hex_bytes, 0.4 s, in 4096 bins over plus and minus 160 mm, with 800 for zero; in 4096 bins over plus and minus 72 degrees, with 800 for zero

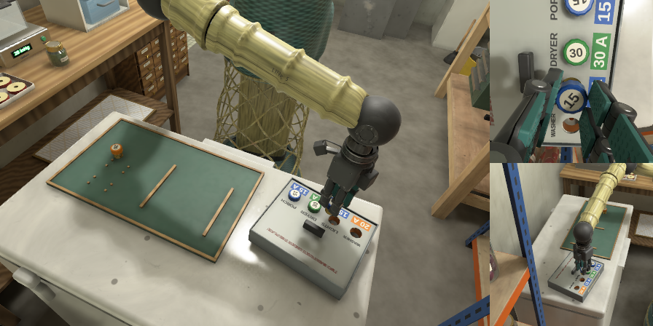R 243 570 427, 0 100 1, 76 -1 65, 29. Base. Camera 694, 5 73 68, 100 -7 0

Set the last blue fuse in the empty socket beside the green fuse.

7698688D77FA8077A0E46800800800
